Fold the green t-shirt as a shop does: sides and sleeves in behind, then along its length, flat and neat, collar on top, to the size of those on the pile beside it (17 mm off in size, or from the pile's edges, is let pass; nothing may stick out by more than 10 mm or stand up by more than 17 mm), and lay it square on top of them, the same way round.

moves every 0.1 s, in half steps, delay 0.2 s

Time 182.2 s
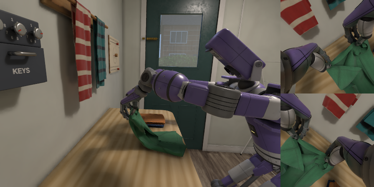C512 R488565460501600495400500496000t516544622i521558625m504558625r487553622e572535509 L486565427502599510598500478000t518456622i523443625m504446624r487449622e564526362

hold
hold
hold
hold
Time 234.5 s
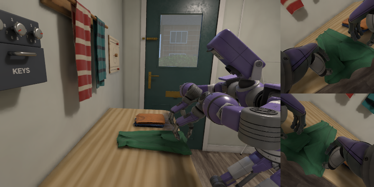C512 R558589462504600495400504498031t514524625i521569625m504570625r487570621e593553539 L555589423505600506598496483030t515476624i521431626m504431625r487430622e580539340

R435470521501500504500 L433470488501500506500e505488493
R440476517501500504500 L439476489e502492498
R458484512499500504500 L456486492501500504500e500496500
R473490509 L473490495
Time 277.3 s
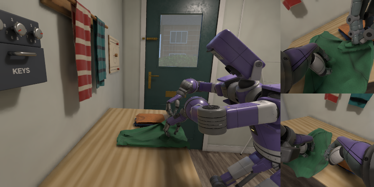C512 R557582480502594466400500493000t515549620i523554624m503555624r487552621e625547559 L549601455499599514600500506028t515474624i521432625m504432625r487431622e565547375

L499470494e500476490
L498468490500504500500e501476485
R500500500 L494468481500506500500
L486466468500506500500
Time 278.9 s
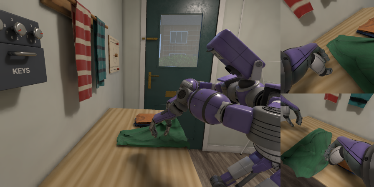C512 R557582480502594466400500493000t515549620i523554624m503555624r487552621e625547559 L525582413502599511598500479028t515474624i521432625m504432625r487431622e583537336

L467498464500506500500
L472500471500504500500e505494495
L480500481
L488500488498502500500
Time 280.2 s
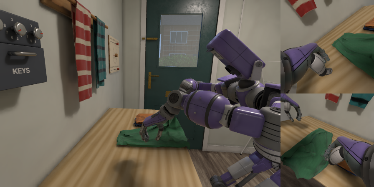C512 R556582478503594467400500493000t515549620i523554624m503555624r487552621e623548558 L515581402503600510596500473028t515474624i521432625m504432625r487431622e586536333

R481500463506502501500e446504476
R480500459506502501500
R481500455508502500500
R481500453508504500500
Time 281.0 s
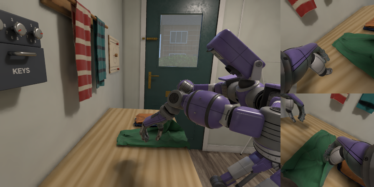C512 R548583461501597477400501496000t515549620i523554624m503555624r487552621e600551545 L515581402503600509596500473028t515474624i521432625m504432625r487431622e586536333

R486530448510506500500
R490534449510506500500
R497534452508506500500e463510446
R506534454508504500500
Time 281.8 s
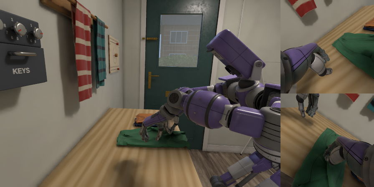C512 R545595442500600491400500504000t515549620i523554624m503555624r487552621e581556521 L515581402503600509596500473028t515474624i521432625m504432625r487431622e586536333

R512520479504502499500
R511516484
R510512488502502500500
R508508490
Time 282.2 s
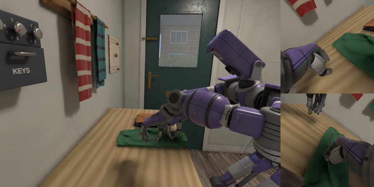C512 R548599436500600494400500506000t515549620i523554624m503555624r487552621e578559514 L515581402503600509596500473028t515474624i521432625m504432625r487431622e586536333

R507506495
R504504497
R502502498
hold
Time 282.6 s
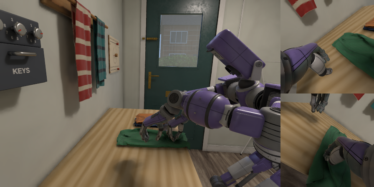C512 R549601435499600495400500506000t515549620i523554624m503555624r487552621e577561511 L515581402503600510596500473028t515474624i521432625m504432625r487431622e586536333

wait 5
R500502500
R500506500t503516492
R502506500t502510496i498491496m501495499r500502500
R504502499t500496501i499498499m501500500r500506500
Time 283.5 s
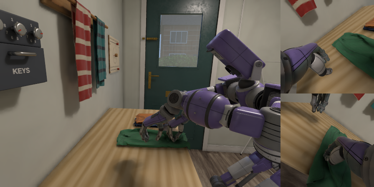C512 R550601434499600495400500506000t515549620i523554624m503555624r487552621e577561511 L515581402503600510596500473028t515474624i521432625m504432625r487431622e586536333

R506500501t500484504i499506501m501506501r500508500
R506500501t499486504i499504501m500504501
R506500499t500482503i499509501m500509501r500508500
R506500499t500494501i499503500m500503500r500503500
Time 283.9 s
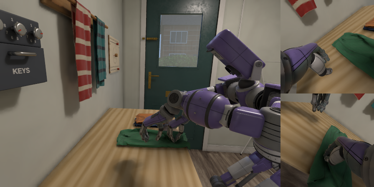C512 R550602434499600495400500506000t515544622i522556625m504557624r487557621e577562511 L515581402503600510596500473028t515474624i521432625m504432625r487431622e586536333

R506500499t500493500i500507500m500507500r500507500
R504500499t500495500i500506500m500505500r500506500
R504498499t500496500
R502494500e498490500
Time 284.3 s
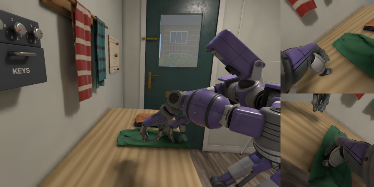C512 R551602434499600495400500506019t515529625i521563625m504564625r487564621e578562511 L515581402503599510596500473028t515474624i521432625m504432625r487431622e586536333

R500488502
R498482502
R498476502
R498472502
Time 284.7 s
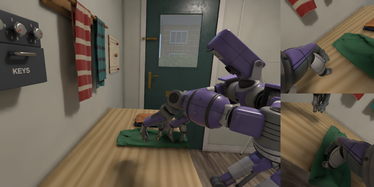C512 R552601434499600495400500506028t515526625i521568625m504568625r487569621e577560511 L515581402503599510596500473028t515474624i521432625m504432625r487431622e586536333

R500470502500498500500
R499468506500496500500
R493466518500496500500
R485466529500496500500
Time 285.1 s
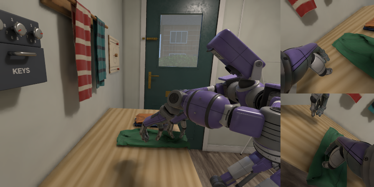C512 R552595435499600495400500506028t515526625i521568625m504568625r487569621e577558511 L515581402503599510596500473028t515474624i521432625m504432625r487431622e586536333

R473468550498494498500e519474555
R462468566496492499500
R454470580496492501500
R449474585496492501500
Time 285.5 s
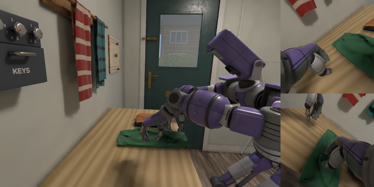C512 R549588441500600494400500502028t515526625i521568625m504568625r487569621e578554518 L515581402503599510596500473028t515474624i521432625m504432625r487431622e586536333

R448480579496492501500
R447482573498492500500
R446484567498492500500
R445486563498494500500e526486532
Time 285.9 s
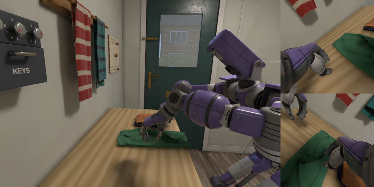C512 R538583458500600491400500496028t515526625i521568625m504568625r487569621e587551533 L515581402503599510596500473028t515474624i521432625m504432625r487431622e586536333

R446490559498494500500
R447492553500494500500
R452496546500494500500
R455496541500494500500
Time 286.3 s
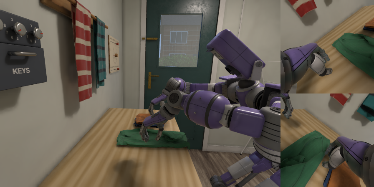C512 R527580471501599490400500491028t515526625i521568625m504568625r487569621e593548540 L515581402503599510596500473028t515474624i521432625m504432625r487431622e586536333

R464496533
R472498526498498502500
R479500518
R486500513500498500500
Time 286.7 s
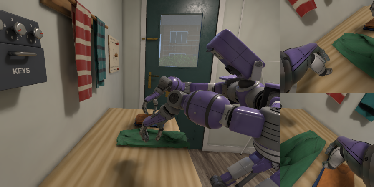C512 R518579480502599490401501487028t515526625i521568625m504568625r487569621e593548540 L515581402503600510596500473028t515474624i521432625m504432625r487431622e586536333

hold
hold
hold
L502500502
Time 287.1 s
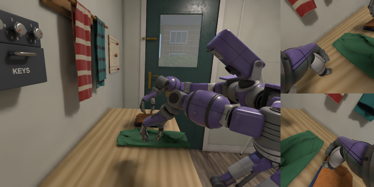C512 R515579483502599489401500485028t515526625i521568625m504568625r487569621e593548540 L515581402503600510596500473028t515474624i521432625m504432625r487431622e586536333

L504500501500502500500
L507500505500506502500
L510500508500508502500
L512500510500512500500
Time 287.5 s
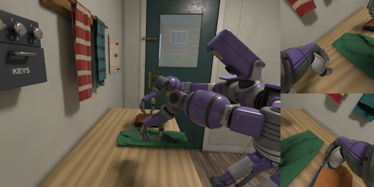C512 R515579483502599490401500486028t515526625i521568625m504568625r487569621e593548540 L515581402503600509596500472028t515474624i521432625m504432625r487431622e586536333

L517500513500514500500
L519502515500516500500
L522502518500518500500
L524504520500520502500
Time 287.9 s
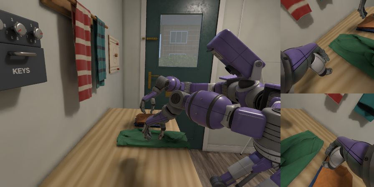C512 R515579483502599490401500486028t515526625i521568625m504568625r487569621e593548540 L518581405503600509593501463028t515474624i521432625m504432625r487431622e587537333

L526504521500522502500
L529506523500524500500
L530506527498526500500
L528508527498528502500
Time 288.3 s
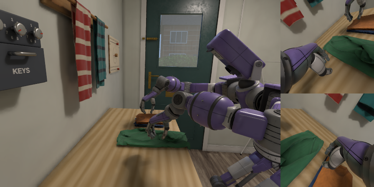C512 R515579483502599490401500486028t515526625i521568625m504568625r487569621e593548540 L524582409503600509586502450028t515474624i521432625m504432625r487431622e587538332

L530510529500528502500
L528512529500528502500
L528514529500530502500
L528514529500530502500e495502505
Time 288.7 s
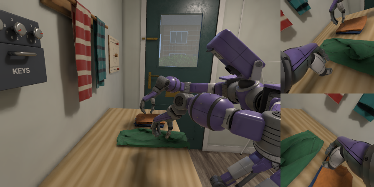C512 R515579483502599490401500486028t515526625i521568625m504568625r487569621e593548540 L530584415504600507575502434028t515474624i521432625m504432625r487431622e587539332

L526514530500530502500
L524514530500530502500
R500502500 L524518530502528502500
L522518530502528502500
